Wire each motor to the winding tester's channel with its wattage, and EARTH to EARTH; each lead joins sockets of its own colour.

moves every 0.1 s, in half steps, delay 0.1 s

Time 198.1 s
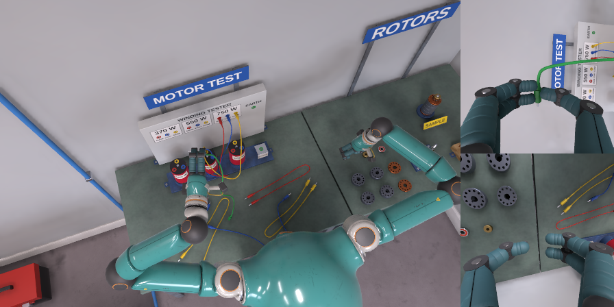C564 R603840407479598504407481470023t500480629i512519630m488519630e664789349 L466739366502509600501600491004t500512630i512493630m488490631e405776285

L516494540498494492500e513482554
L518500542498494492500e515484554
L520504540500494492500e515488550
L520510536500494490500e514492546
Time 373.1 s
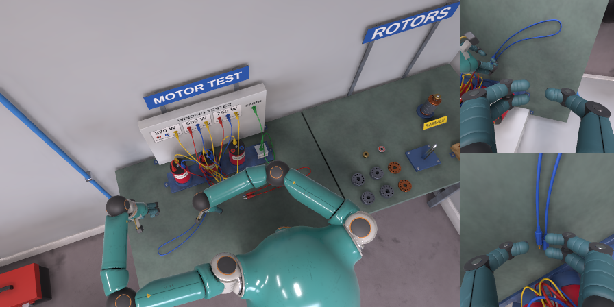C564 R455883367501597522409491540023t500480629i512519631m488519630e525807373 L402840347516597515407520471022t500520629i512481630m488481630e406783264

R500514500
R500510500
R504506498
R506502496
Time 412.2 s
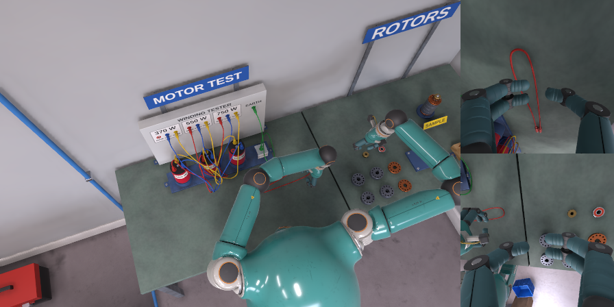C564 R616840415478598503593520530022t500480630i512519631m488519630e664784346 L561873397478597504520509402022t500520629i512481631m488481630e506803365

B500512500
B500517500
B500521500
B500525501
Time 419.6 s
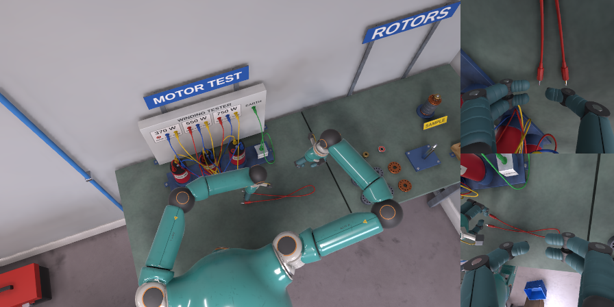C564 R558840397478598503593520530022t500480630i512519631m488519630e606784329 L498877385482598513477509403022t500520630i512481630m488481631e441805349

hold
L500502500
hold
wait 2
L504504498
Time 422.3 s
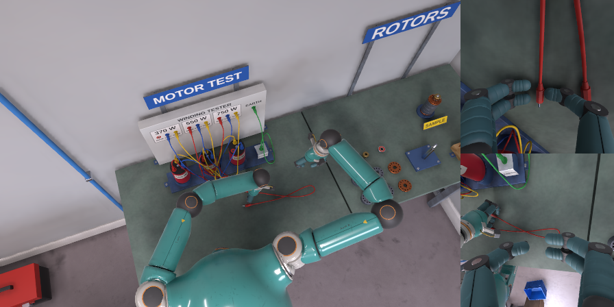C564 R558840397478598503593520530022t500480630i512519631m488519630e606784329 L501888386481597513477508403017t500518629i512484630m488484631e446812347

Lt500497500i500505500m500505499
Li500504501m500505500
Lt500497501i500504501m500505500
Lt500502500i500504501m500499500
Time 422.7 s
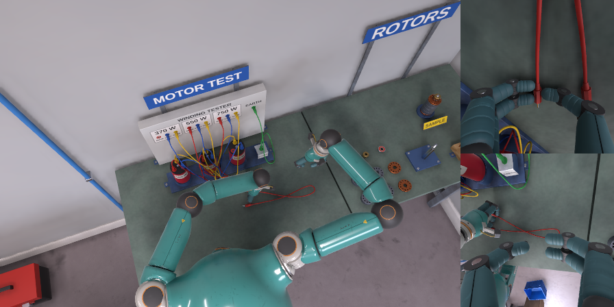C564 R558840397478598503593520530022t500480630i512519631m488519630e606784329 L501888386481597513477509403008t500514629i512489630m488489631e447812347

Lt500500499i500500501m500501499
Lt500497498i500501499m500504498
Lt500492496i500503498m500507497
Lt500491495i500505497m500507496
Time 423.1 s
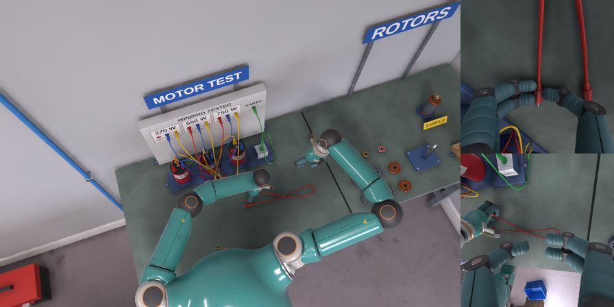C564 R558840397478598503593520530022t500480630i512519631m488519630e606784329 L501888386482597513477509403007t500515629i512491630m488490631e447812347

Li500506498m500508496
Lt500492496
Li500506498
hold
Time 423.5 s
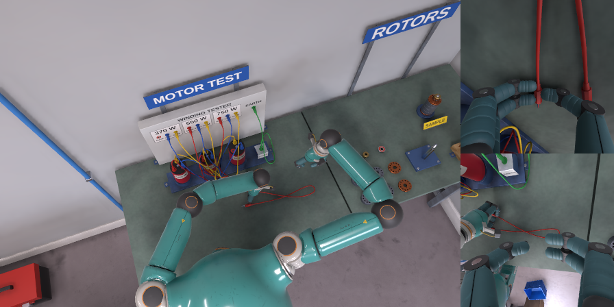C564 R558840397478598503593520530022t500480630i512519631m488519630e606784329 L501888386481597513477509403005t500513629i512491629m488491630e447812347

hold
L500500500t500486492i500510495m500513493
L500494500t500480485i500516490m500518488
L500484500t500479485i500516490m500519488
L500474500502498500500t500481487i500514492m500517490
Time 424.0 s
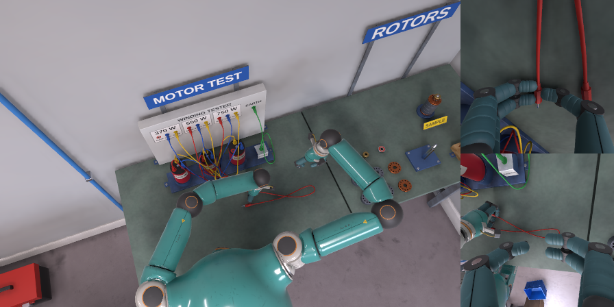C564 R558840397478598503593520530022t500480630i512519631m488519630e606784329 L501888386481597513477509403004t500513629i512492629m488491631e447812347

L500462496506494500500t500484489i500511494m500515492
L500452490512486498500i500512494
L498444486522476496500t500483489i500512493m500516491
L498436480530466494500
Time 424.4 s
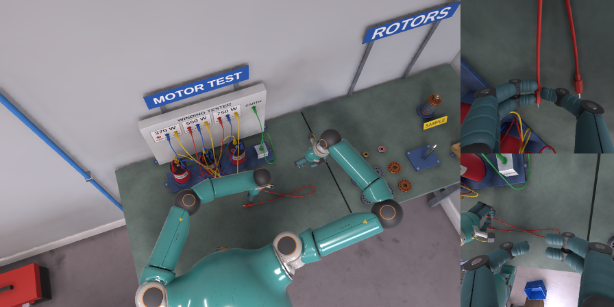C564 R558840397478598503593520530022t500480630i512519631m488519630e606784329 L501880385481597517482514403004t500513630i512492630m488491631e444806348

L498428478538458490500t500482487i500513492m500517490
L498426480544452486500t500480485i500515490m500518488
L494424484548450480500t500478483i500517489m500520487
L492426492550450477500t500477482m500521486
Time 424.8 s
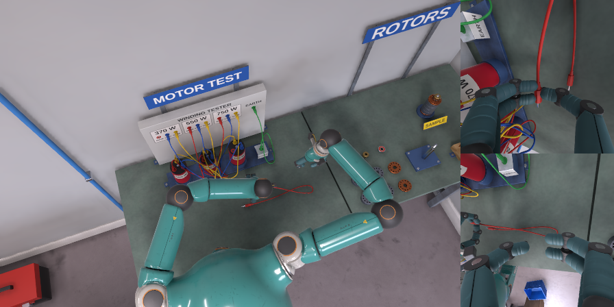C564 R558840397478598503593520530022t500480630i512519631m488519630e606784329 L501865381480590538512541409004t500513630i512493630m488491631e441793347

L488428502552450471500
L484432512552452467500
L480440526550458463500
L476448538552460461500
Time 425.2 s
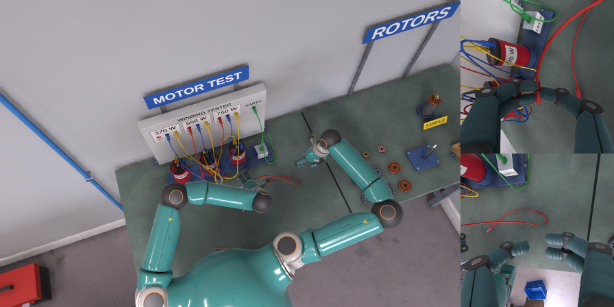C564 R558840397478598503593520530022t500480630i512519631m488519630e606784329 L498848382479575563551563442004t500512630i512493630m488491632e439781345

L474456548552464457500t500478483m500521487
L471466556552468453500
L469474564551472451500
L469476568551478449500t500481486i500514491m500518489
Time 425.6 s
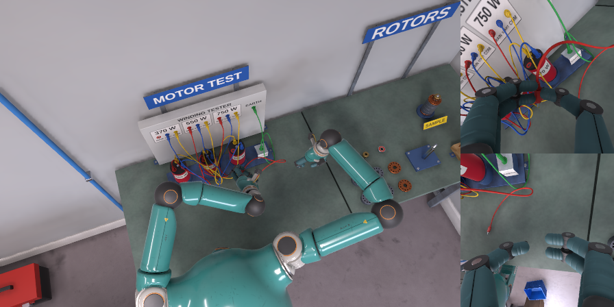C564 R558840397478598503593520530022t500480630i512519631m488519630e606784329 L492837394481549585584552489004t500512630i512493630m488491632e433780346

L467480572549482446500t500482487i500513492m500517489
L467486574547486448500i500514491m500518489e472534514
L471504572536492458500i500513492m500517490e488524510
L479520564526496472500t500480485i500515490m500518488e502516506
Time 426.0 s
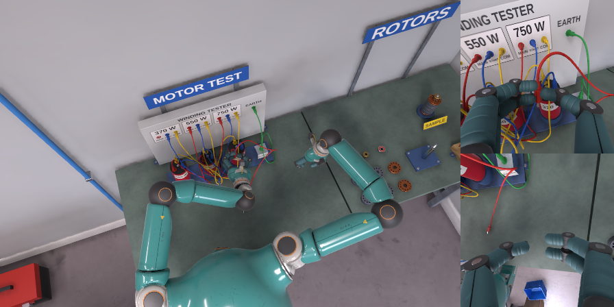C564 R558840397478598503593520530022t500480630i512519631m488519630e606784329 L486833408484527595597520511004t500512630i512493630m488491632e428785348

L490522544514498486500t500481486i500515491e510512500
L496518524t500482487i500513492m500517490e510504500
L498508514e506496498
L498510506
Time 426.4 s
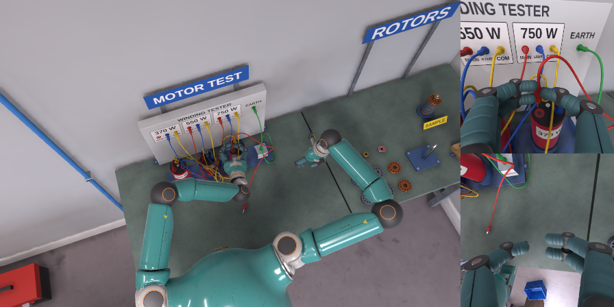C564 R558840397478598503593520530022t500480630i512519631m488519630e606784329 L483836418485517597599506515004t500512630i512493630m488491632e429787348

L500502504
L500502502
hold
L500500500500500498500
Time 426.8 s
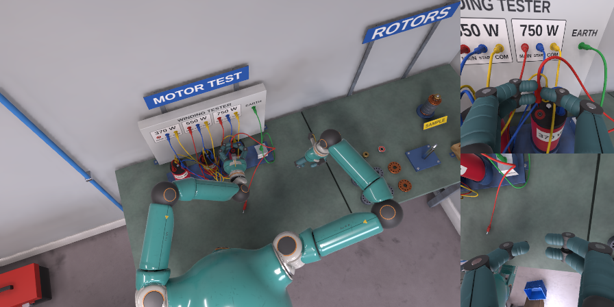C564 R558840397478598503593520530022t500480630i512519631m488519630e606784329 L483838419485517597599506514004t500513631i512493630m488491632e430788348

hold
L500500500500500500500
L500502500
L502508498500500502500
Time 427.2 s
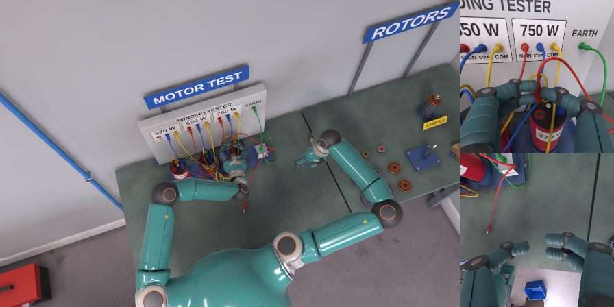C564 R558840397478598503593520530022t500480630i512519631m488519630e606784329 L483838419485517597599505514004t500513631i512493630m488491632e429788348

L504514498e520500498
L504518498502500504500e522496496
L504516498e522498496
L502516500
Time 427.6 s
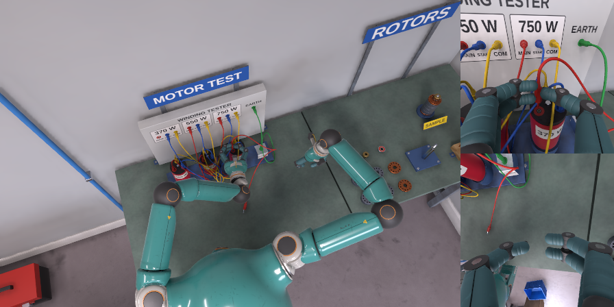C564 R558840397478598503593520530022t500480630i512519631m488519630e606784329 L483841419485516598599508514004t500513631i512493630m488491632e433788348

L500512502
L500516500
L500512500t500481486i500514491m500517489
L500512500
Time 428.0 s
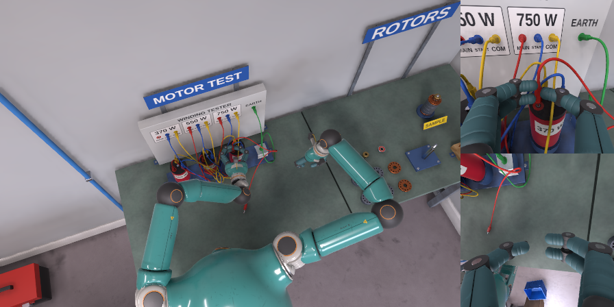C564 R558840397478598503593520530022t500480630i512519631m488519630e606784329 L484843419485516598599507514004t500513631i512493631m488491632e434789348

L498514500t500479484i500516489m500519487
L498514500t500477482i500517488m500521486
Lt500477481i500518488m500521485
hold
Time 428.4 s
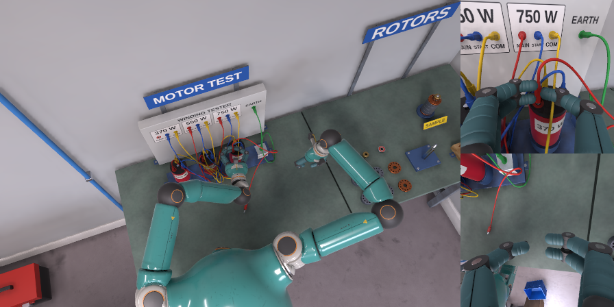C564 R558840397478598503593520530022t500480630i512519631m488519630e606784329 L484844419485516598599507514004t500512631i512493630m488491632e434790348

hold
hold
hold
hold
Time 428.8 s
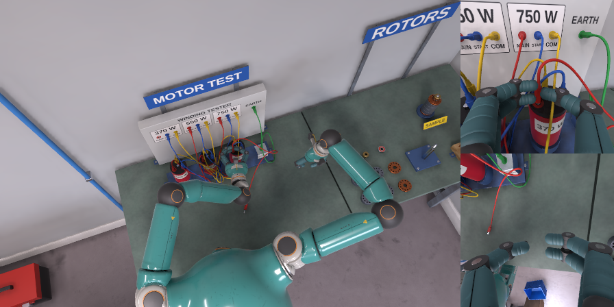C564 R558840397478598503593520530022t500480630i512519631m488519630e606784329 L484844419485516598599507514003t500513631i512493630m488491632e434790348

L498512500
L498518500
L498522500
L498526500
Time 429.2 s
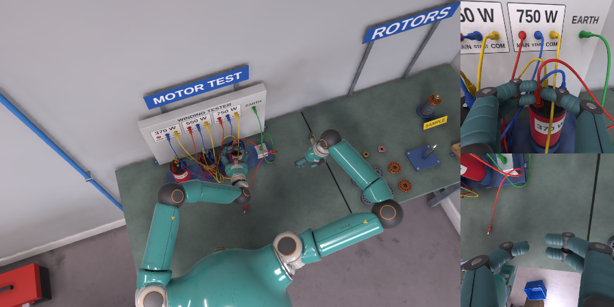C564 R558840396478598503593520530022t500480630i512519631m488519630e606784329 L484845419485515598599507515003t500512631i512493631m488491632e434790348

L498528500
L500528500
hold
hold
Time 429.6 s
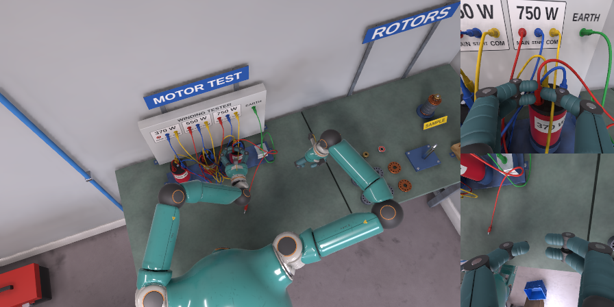C564 R558840396478598503593520530022t500480630i512519631m488519630e606784329 L484846419484514598599507515003t500512630i512493630m488491632e435792348

hold
hold
hold
L498512500
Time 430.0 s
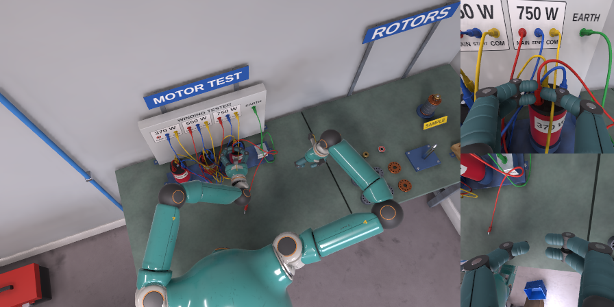C564 R558840396478598503593520530022t500480630i512519631m488519630e606784329 L484846419484514598599507515003t500512630i512493630m488491632e435792348

L500504500
L500500500
L500498500
hold
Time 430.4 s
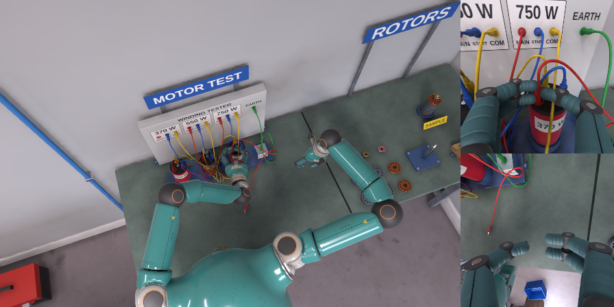C564 R558840397478598503593520530022t500480630i512519631m488519630e606784329 L484846419484516598599507514003t500512631i512493630m488491632e435791348

hold
hold
Lt500479483i500516489m500519487
L500500500t500488491i500506495m500509493
L500498496t500500498i500495499m500497498
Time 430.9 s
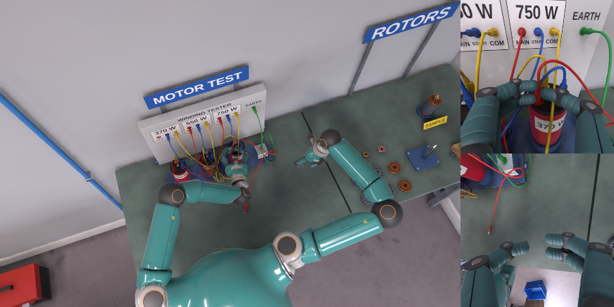C564 R558840397478598503593520530022t500480630i512519631m488519630e606784329 L484846419485516598599507514003t500513631i512493630m488491632e434791348

L500494490t500501499i500495500m500497499
L502488480t500508499i500488500m500489499
L504484470t500509500i500490501
L506474460498500500500t500506500i500494500m500493500
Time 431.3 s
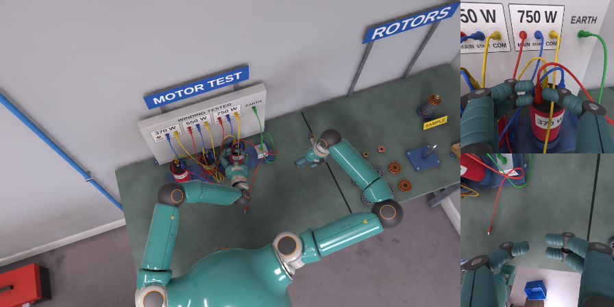C564 R558840397478598503593520530022t500480630i512519631m488519630e606784329 L484844416485516598599508514015t500517629i512485630m488485630e434790348

L508468452492500502500i500498500m500498500
L513482440470498506500
L517506430448496509500t500499500
L519532428434498509500
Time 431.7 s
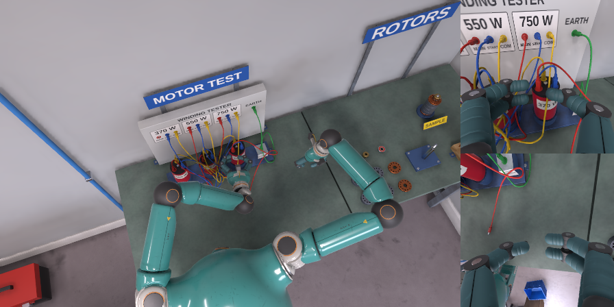C564 R558840397478598503593520530022t500480630i512519631m488519630e606784329 L486840404483530594598512514023t500521629i512481630m488481630e433783346

L519548432426500509500
L517552436420502509500
L515552438418506507500
L515552440418508503500
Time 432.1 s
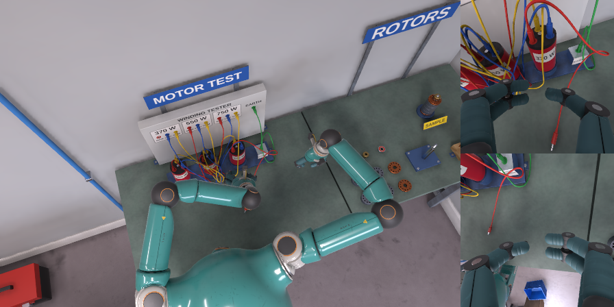C564 R558840397478598503593520530022t500480630i512519631m488519630e606784329 L490851389479574564597525503022t500520629i512481630m488481630e431782346

L515554440420510501500
L517560438420512497500
L515564440424512495500
L510566452434510493500
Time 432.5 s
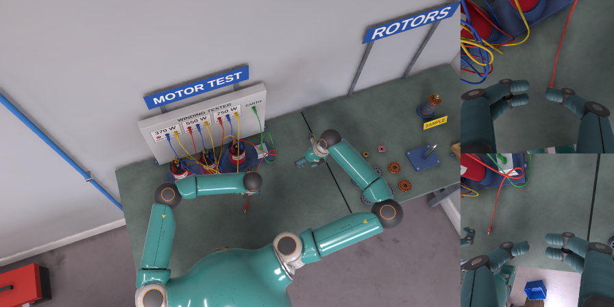C564 R558840397478598503593520530022t500480630i512519631m488519630e606784329 L493864374483598512596519482022t500520629i512481630m488481630e431793349

L508566468448508493500
L504554482472504496500
L500536492
L500518498500500500500
